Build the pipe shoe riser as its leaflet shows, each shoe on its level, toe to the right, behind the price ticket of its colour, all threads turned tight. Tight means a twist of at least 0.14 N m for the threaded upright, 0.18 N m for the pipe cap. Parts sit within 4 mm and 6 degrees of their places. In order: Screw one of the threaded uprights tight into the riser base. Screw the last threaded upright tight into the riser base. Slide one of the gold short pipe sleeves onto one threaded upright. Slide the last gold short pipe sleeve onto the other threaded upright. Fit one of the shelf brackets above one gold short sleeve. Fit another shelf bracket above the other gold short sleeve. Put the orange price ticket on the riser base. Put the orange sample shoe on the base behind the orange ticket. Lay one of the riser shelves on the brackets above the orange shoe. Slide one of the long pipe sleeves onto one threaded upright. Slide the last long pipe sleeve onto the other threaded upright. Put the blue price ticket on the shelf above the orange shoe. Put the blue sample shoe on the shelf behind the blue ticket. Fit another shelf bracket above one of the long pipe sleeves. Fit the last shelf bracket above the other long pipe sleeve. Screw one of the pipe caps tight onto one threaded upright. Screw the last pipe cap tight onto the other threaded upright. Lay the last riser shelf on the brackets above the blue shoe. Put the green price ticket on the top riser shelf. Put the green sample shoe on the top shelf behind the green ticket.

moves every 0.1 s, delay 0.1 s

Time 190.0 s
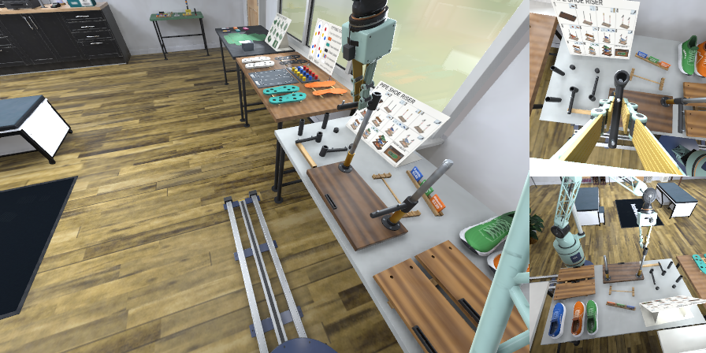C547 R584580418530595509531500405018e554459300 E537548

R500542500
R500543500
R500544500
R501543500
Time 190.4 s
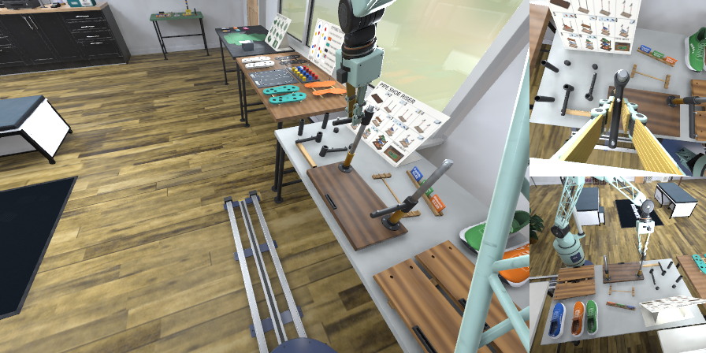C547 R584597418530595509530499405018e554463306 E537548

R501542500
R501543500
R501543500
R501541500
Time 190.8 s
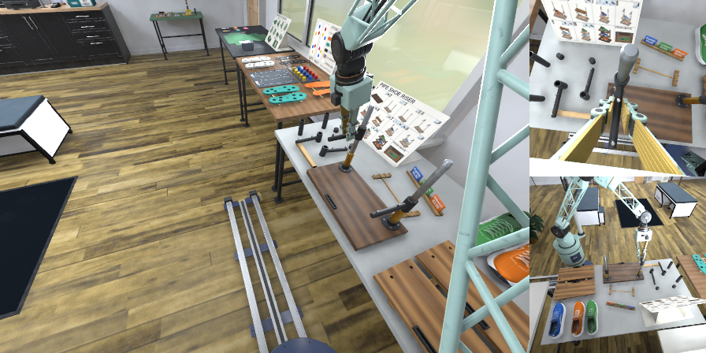C547 R584616418530595509530500405018e554469313 E537548

R501532500
R501525500
R501516500
R501510500
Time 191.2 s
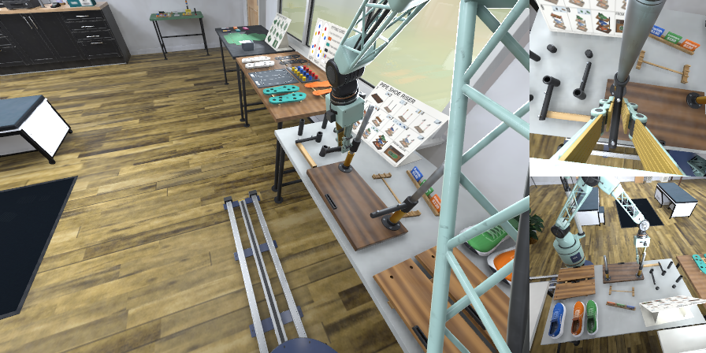C547 R584631418530595509531500405018e555475320 E537548

R501503500500500500500
hold
hold
R500499500
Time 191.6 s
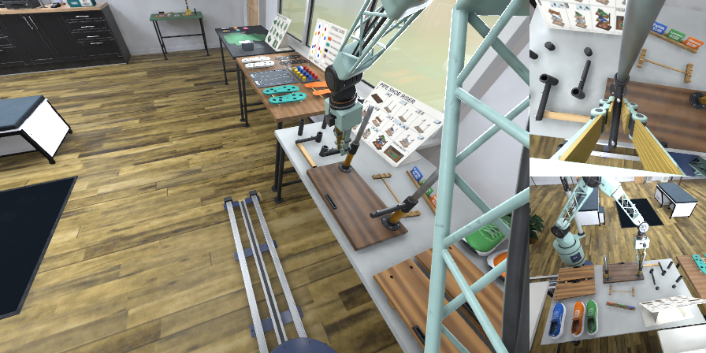C547 R584634418530595510531500405018e555476321 E537548

hold
hold
hold
R500499500
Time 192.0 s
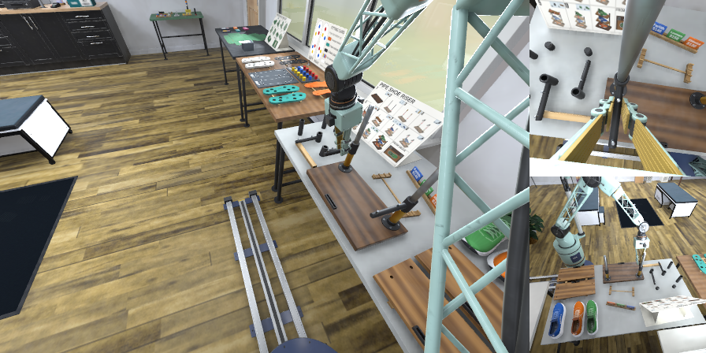C547 R584634418530595510531500405018e555476321 E537548

hold
hold
hold
R500500500500500500520
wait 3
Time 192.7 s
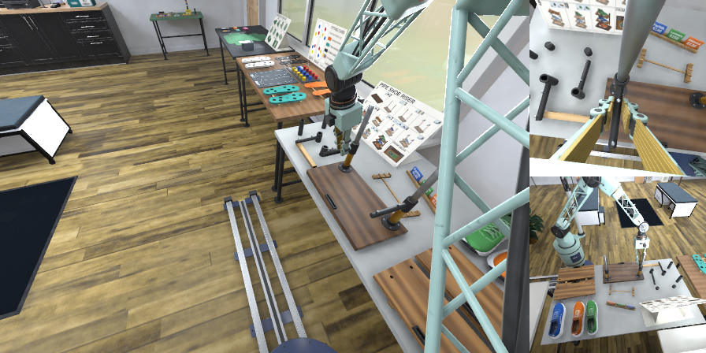C547 R584634418530595510531500405026e555476321 E537548

hold
hold
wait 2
R498489499
R495477498
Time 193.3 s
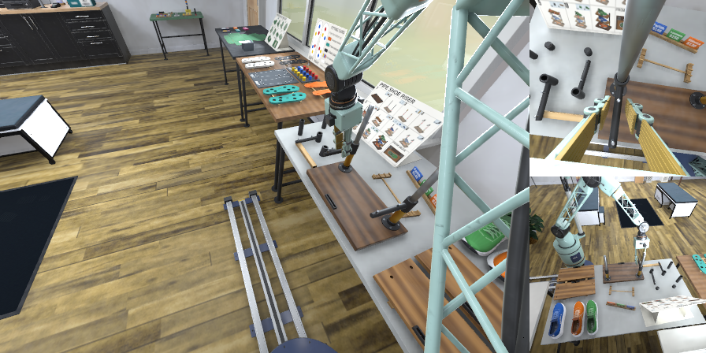C547 R584633418530595509531500405038e555476321 E537548

R492465497
R493465495499501500500
R505477483499506501500
R518494470499512502500
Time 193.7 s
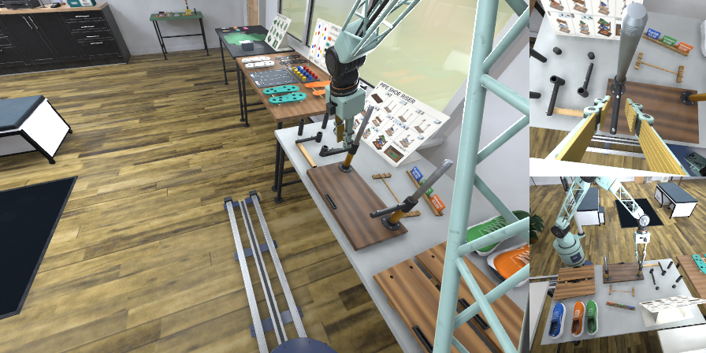C547 R582620416530595510530500405038e553470315 E537548

R529510462499516503500
R532518460499517503488
R537520461499519502500
R540516464499520502500
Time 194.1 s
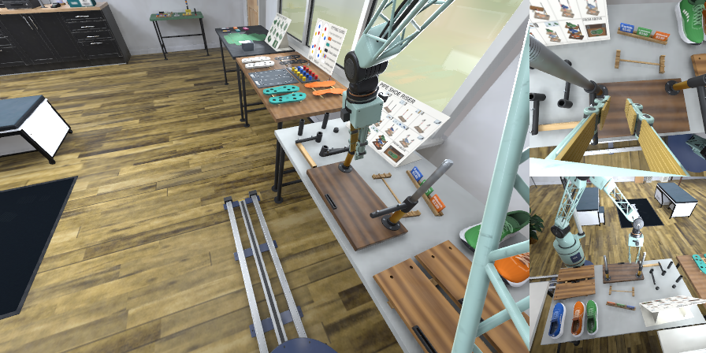C547 R593624401528596503508501400038e559466309 E537548

R544510470499522503500
R549506476499524504500
R553503483499525504500
R554503488500526503500
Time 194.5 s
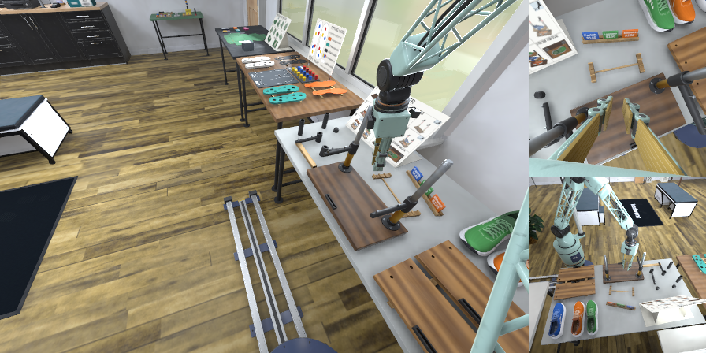C547 R613628389522597495475501403026e571466308 E537548

R554507489501526503500
R553512488502527503500
R553515488502528503500
R552518488503527503500
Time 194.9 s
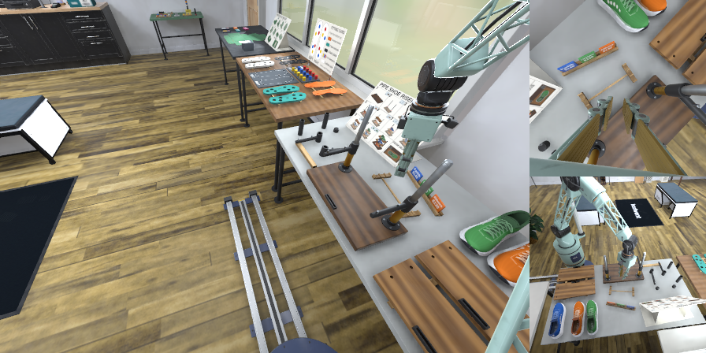C547 R635631384513599490439500421026e588471309 E537548

R552519488504527502500
R551520487504527501500
R550521487505527501500
R550522487505527501500
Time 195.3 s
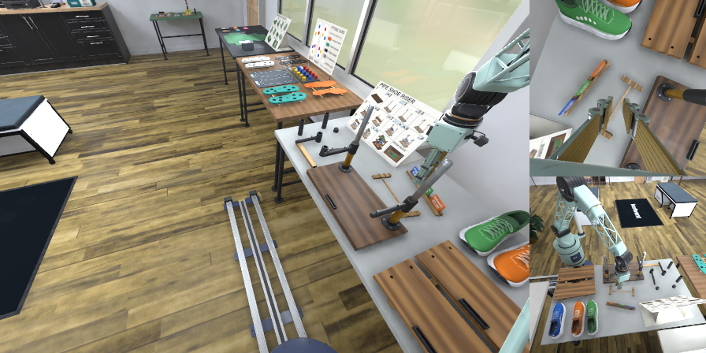C547 R657639379504600491413499451026e606478309 E537548

R547520487506526500500
R543519489505524499500
R535515491504520499500
R526512494504514499500
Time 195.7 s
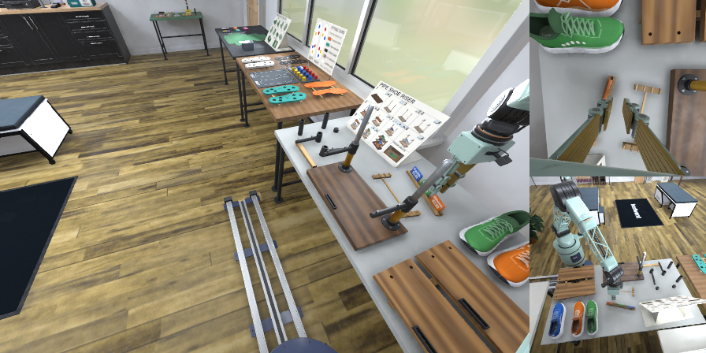C547 R676648374499600497401499486026e621485307 E537548

R517508496503509498500
R510503497502506498500
R504502499
hold
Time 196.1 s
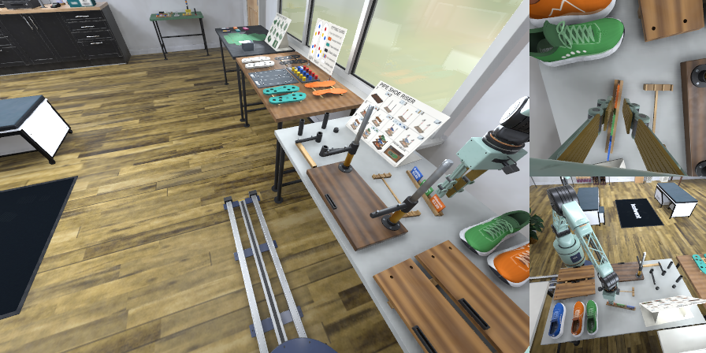C547 R683651373500600500400500499026e627488305 E537548

hold
hold
hold
hold
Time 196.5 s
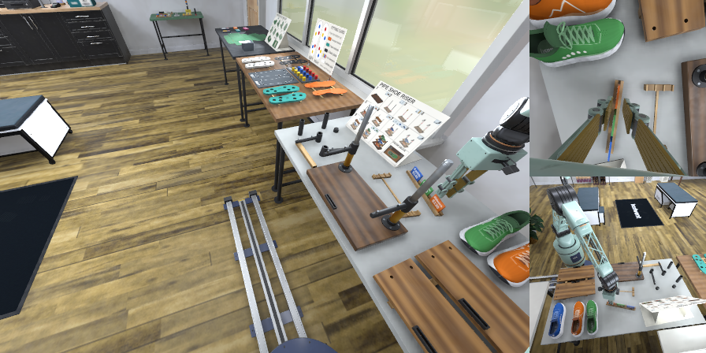C547 R683651373500600500400500499026e627487304 E537548

hold
R501510501
R502521502499500500500
R502528502
R501525501
